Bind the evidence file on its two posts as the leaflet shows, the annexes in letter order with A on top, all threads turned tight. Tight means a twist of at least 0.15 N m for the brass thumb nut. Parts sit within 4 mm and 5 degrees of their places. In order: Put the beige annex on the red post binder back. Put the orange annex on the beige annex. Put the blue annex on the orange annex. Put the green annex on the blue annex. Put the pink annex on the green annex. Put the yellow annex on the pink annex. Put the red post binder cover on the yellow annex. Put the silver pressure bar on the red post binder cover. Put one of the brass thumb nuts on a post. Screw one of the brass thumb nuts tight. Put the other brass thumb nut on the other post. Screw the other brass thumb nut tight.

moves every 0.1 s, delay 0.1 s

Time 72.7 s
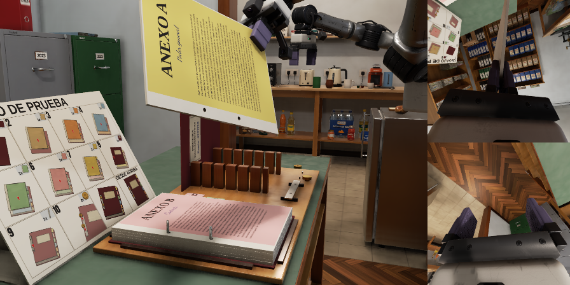C512 R587508653500600500423500436094e661480681 L520497452468557424567458440005e612450469

L511521487482515492500
L510525489482515492500
L508531493482515491500
L506535496482515492500
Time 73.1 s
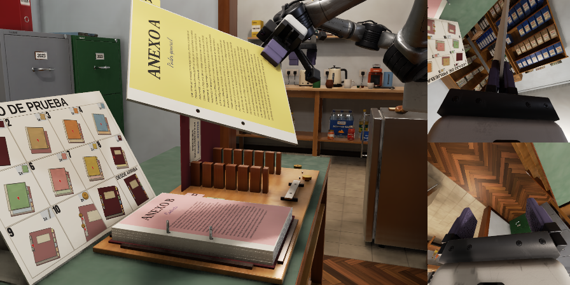C512 R587508653500600500423500436094e661480681 L525505445456541420546434440005e617450467

L504539499483515492500
L503540500483515492500e480508501
L503541501482515492500
L503541501482515492500
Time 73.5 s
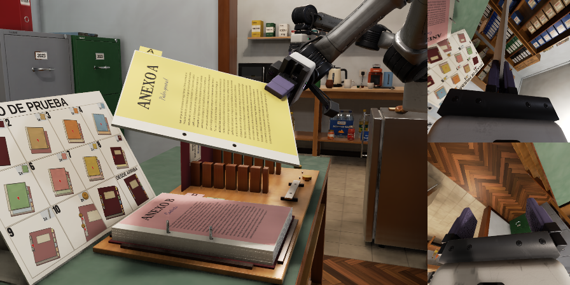C512 R587508653500600500423500436094e661480681 L527522444442527423524416451005e612453466

L503542501482515492500
L503543501483515492500
L503546502484514493500
L503549501485513494500
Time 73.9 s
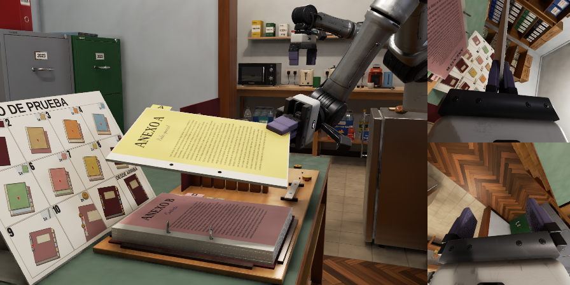C512 R587508653500600500423500436094e661480681 L529540445427517433504404472005e601461466

L502545501490509496500
L501535500495503498500
L500522500498500500500
L499512500
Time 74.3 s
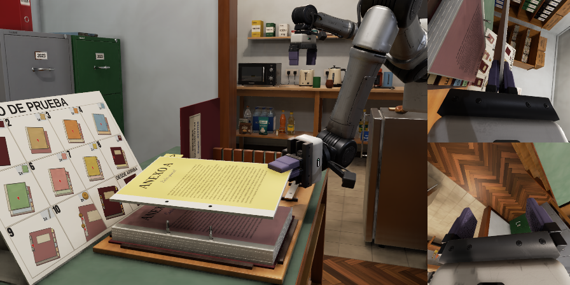C512 R587508653500600500423500436094e661480681 L530559445420513442494401487005e589474466

L500504500
hold
hold
hold
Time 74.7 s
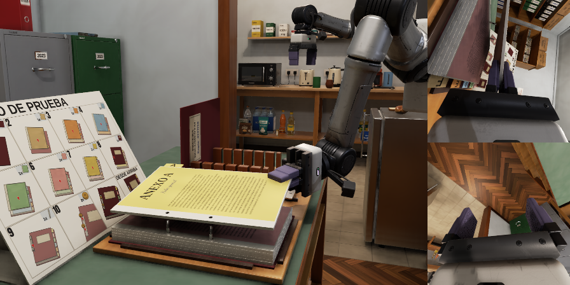C512 R587508653500600500423500436094e661480681 L530562445420513442493401487005e586477467

hold
L499499500499500502500
hold
L500499500
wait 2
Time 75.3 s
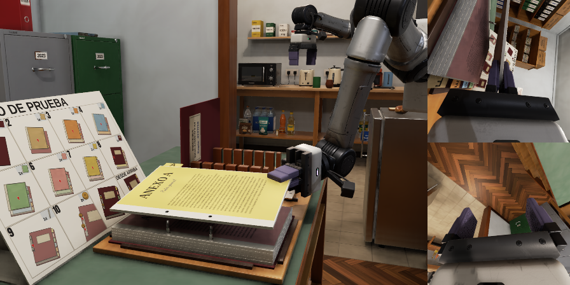C512 R587508653500600500423500436094e661480681 L529562446420512442494401488005e586477467

hold
L500502499
L500504499
L500504499
L500502499
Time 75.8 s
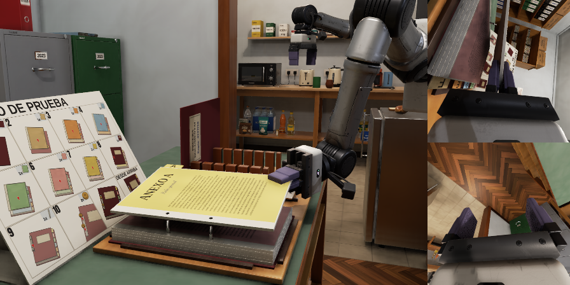C512 R587508653500600500423500436094e661480681 L530563445420512442494401488005e586478467

L500505500
L500509500500501501500
L500512500
L500512500
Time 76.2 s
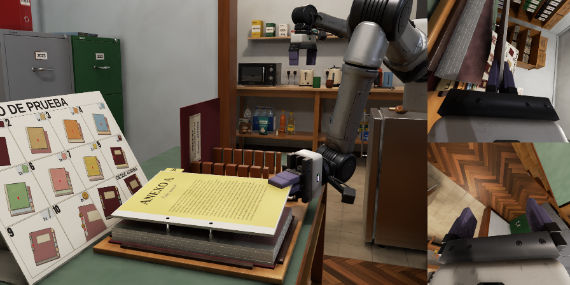C512 R587508653500600500423500436094e661480681 L530566445419512442494401488005e584480467

L499508500
hold
hold
hold
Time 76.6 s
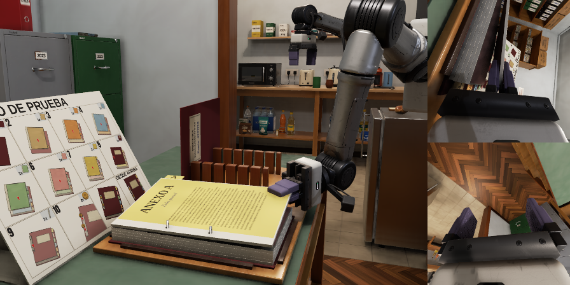C512 R587508653500600500423500436094e661480681 L530569445419512442494401488005e582483468

L500500500500500500511
hold
hold
hold
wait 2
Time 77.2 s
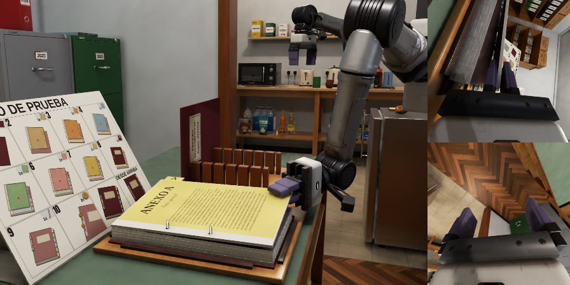C512 R587508653500600500423500436094e661480681 L530569445419512442494401488015e582483468

L501499501500500500514
L503499502
L505500504
L507500505
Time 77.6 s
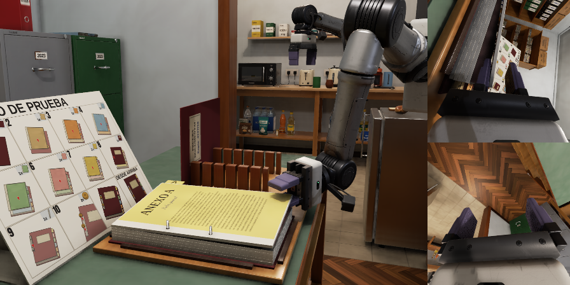C512 R587508653500600500423500436094e661480681 L530569446419512442494401488030e582483468

L509500507
L512500509
L518500514
L527499522
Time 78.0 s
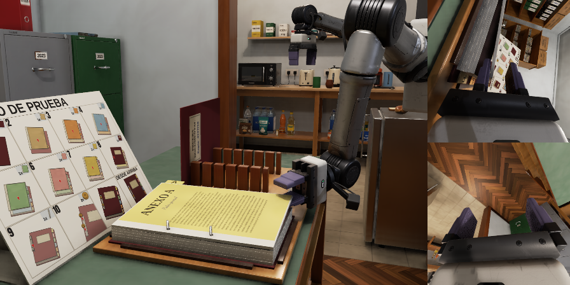C512 R586508653500600500423500436094e661480681 L534569448419512442494401488030e582483468

L530486523503497502500
L526465518509492505500
L518448511513488507500
L511440506515486507500
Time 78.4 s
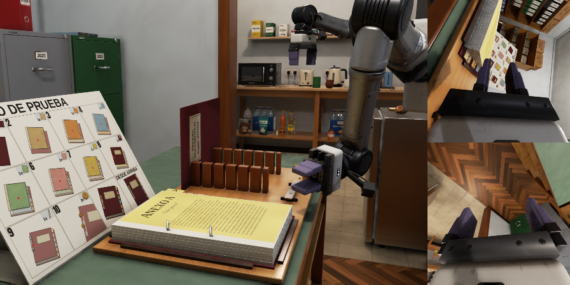C512 R587508653500600500423500436094e661480681 L545563457422514439497402482030e587477466

L505442508516486508488
L501447514516486508500
L496454521516486508500
L492459526515486508500
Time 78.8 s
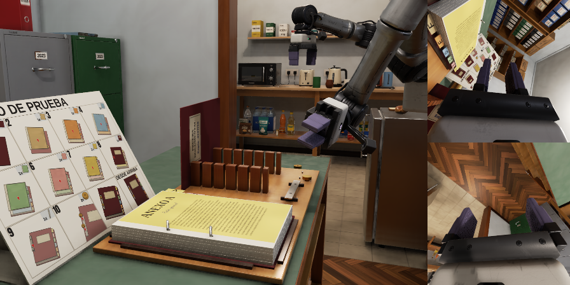C512 R587508653500600500423500436094e661480681 L548539461434521428513409461030e608460464

L489464531515485508500
L487467535516485508500
L485470538516486508500
L484472539515486508500
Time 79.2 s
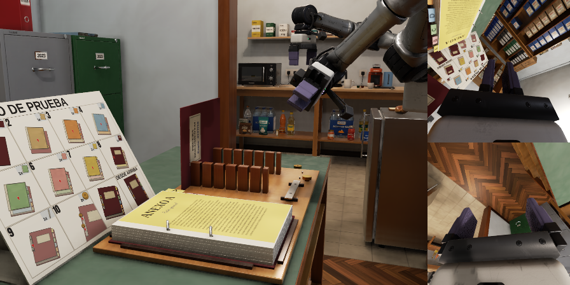C512 R587508653500600500423500436094e661480681 L544523474448532421533422446018e613459462

L483475540515486508500e465507510
L481479543516486508500e460494520
L478483547516486507500e456488528
L476486551516485507500e455486533
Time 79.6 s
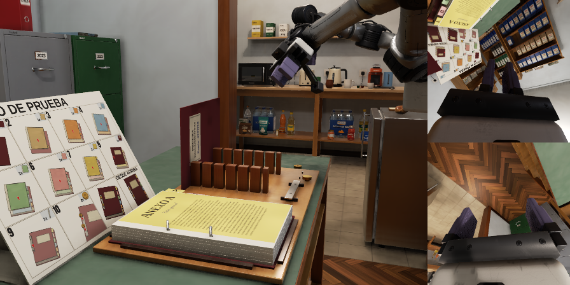C512 R587508653500600500423500436094e661480681 L538512491460546421553441439018e600462465

L475490553515485507500e456484539
L474495554514486508500e460483543
L474499554514487507500e464483546
L473501554514488507500e465493542
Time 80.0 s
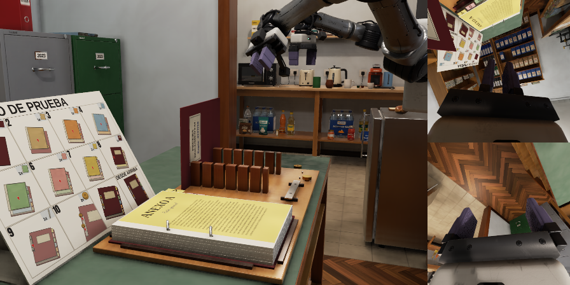C512 R586508653500600500423500436094e661480681 L527508513471560425571461442018e582456482

L472502554514489507500e467498541
L472503554514489507500e476486550
L472505555513488507500e481480557
L473511558513488507500e479491555
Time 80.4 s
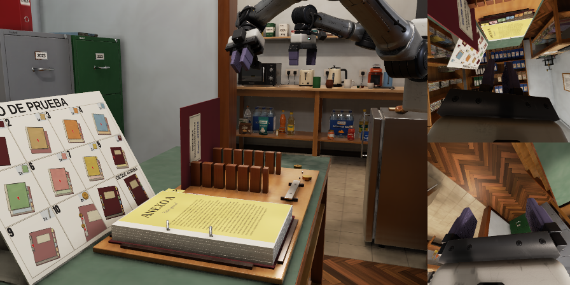C512 R587508653500600500423500436094e661480681 L516508536478572434584479450018e569452501

L476519557513489507500e478504549
L481529552512491506500e477515540
L487535544509493505500e479518533
L492534532506495504500
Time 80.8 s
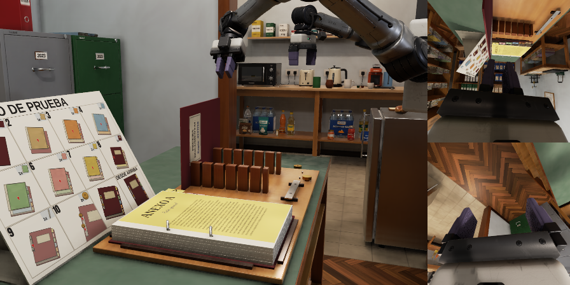C512 R586508653500600500423500436094e661480681 L507516560482581444592494462018e560452522

L495526521504497503500
L498514510
hold
L499500500
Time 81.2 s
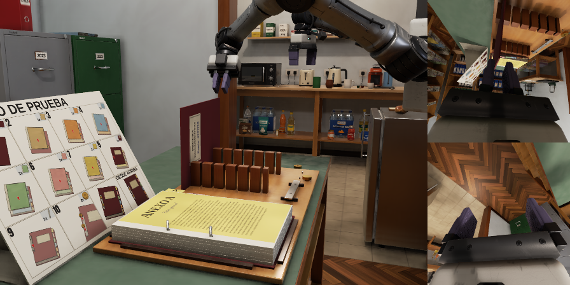C512 R587508653500600500423500436094e661480681 L505527570482584448595500468018e555457531

hold
L499503498
L497515491
L494527484
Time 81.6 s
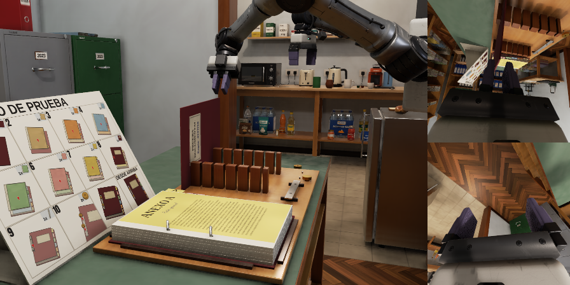C512 R587508653500600500423500436094e661480681 L505528570482584449594500467018e555457531

L493530482
L495525485500500500482
L497515491
L499507495
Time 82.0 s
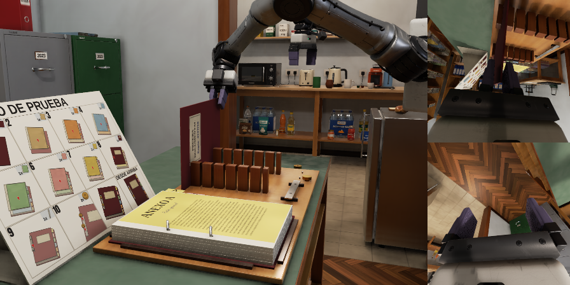C512 R587508653500600500423500436094e661480681 L502539563482584448595500467017e552462528

L499501499
hold
hold
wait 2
L500482499
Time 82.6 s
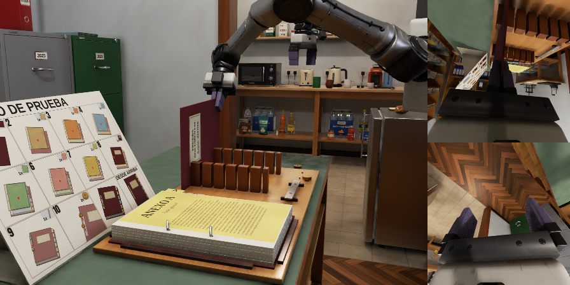C512 R587508653500600500423500436094e661480681 L502540562482584448594500467003e552463527

L499464496
L494450485
L490448471
L485454456
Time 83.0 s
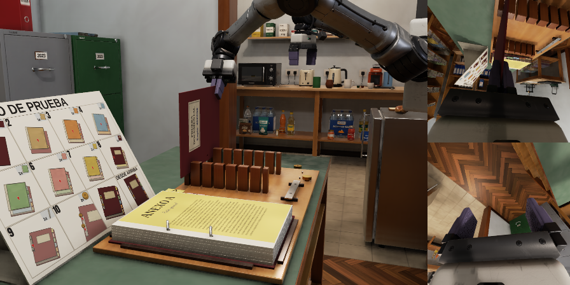C512 R587508653500600500423500436094e661480681 L501528560482584449594500467003e555459523

L481465446
L479474440
L479478439
L479479438
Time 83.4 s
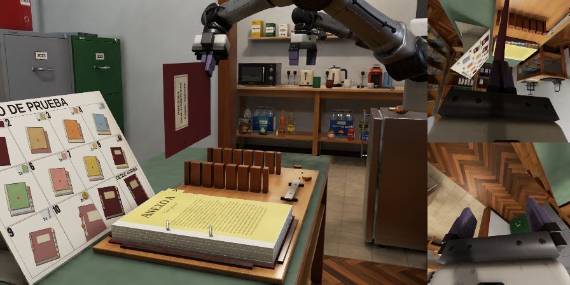C512 R587508653500600500423500436094e661480681 L494511539482584449594500467003e561459507

L479478438
L478478437
L479478438e506503489
L481478437498501500500e504502493
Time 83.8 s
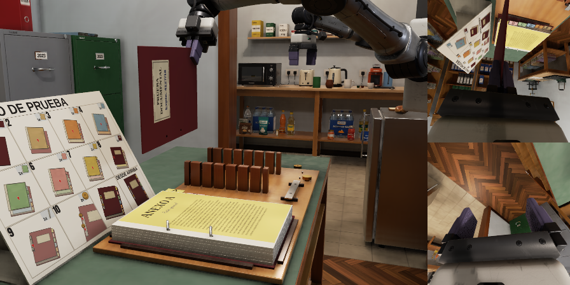C512 R587508653500600500423500436094e661480681 L485503513482584449594500467003e564462497

L485478436496502500500e504502493
L499483436492506498500e511501483
L515488439487510495500e523496473
L530495449484513493500e534490467
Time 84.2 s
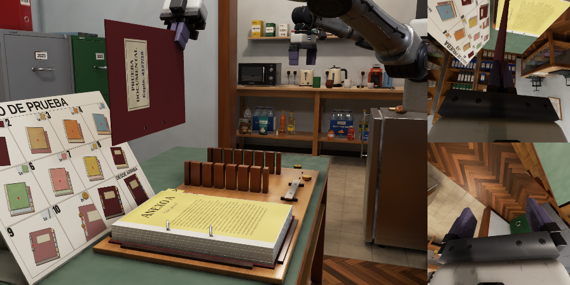C512 R586508653500600500423500436094e661480681 L479495486481582446593497463003e567464492

L539499458482515492500e543483468
L543503463482515492500e547479473
L543504464482515491500e547478479
L542505466482515491500
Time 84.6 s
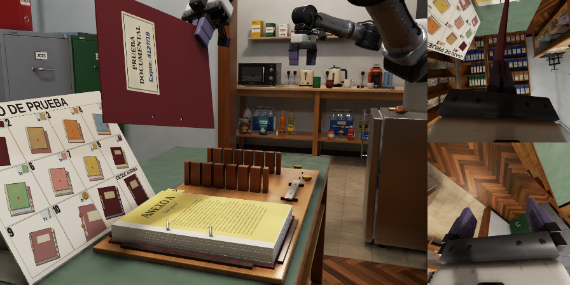C512 R587508653500600500423500436094e661480681 L494494467476570432582477447003e584458478

L540507469482515491500
L536511473482515491500
L531516476483514491500
L526521481483514492500
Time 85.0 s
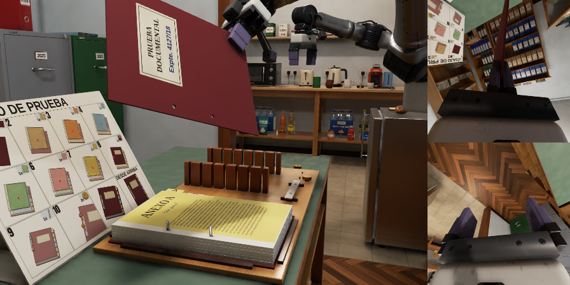C512 R587508653500600500423500436094e661480681 L511498453467554422563452439003e603450472

L523526485482515492500
L518531489482515491500
L514535493483515491500
L510539497483515492500
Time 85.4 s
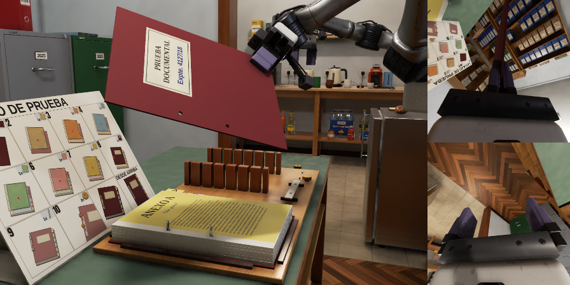C512 R587508653500600500423500436094e661480681 L521509446454538420542430443003e610448470

L509541498482515492500
L508542499482515492500
L508542499483515492500
L508543500483515491500
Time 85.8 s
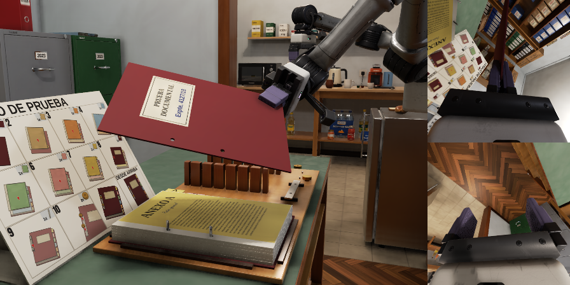C512 R587508653500600500423500436094e661480681 L525526445440524424521413456003e605453469

L508543500482515491500
L507547500483514492500
L507550500485512494500
L505545500490508496500
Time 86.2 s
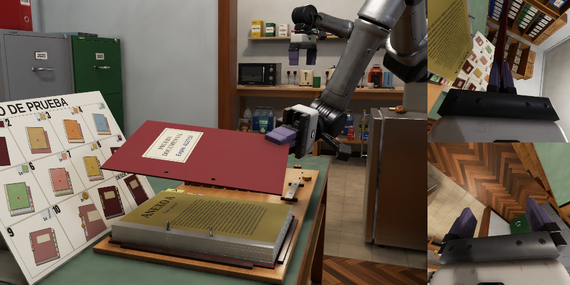C512 R587508653500600500423500436094e661480681 L528545445426514435501403477003e594463468

L502536500496504498500
L500523500
L500512500499500500500
L500504500
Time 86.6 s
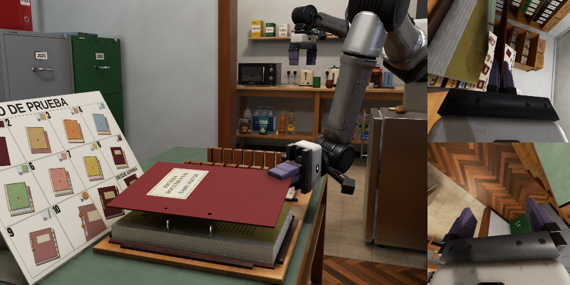C512 R587508653500600500423500436094e661480681 L530561445421512440495401486003e584476469

L500501499
hold
L500500500500500502500
hold
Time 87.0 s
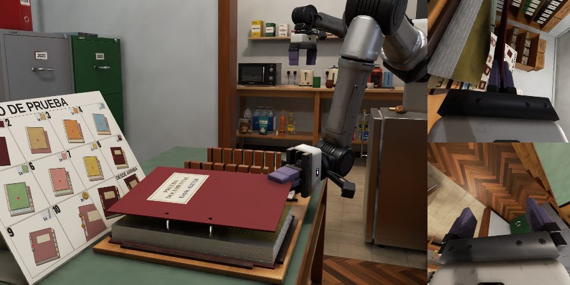C512 R587508653500600500423500436094e661480681 L530562445421512440495401487003e583477469

hold
L500502500
L501504500500501501500
L501504501
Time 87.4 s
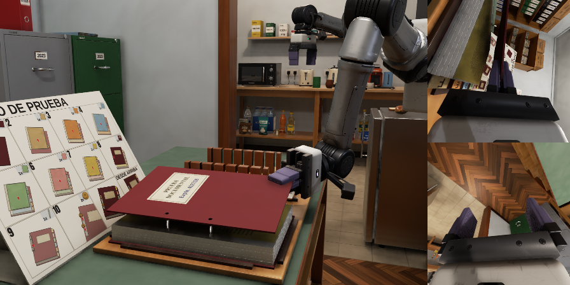C512 R587508653500600500423500436094e661480681 L530563445421512440495401487003e583477469

L501502500
L500504500
L499508500
L499511500
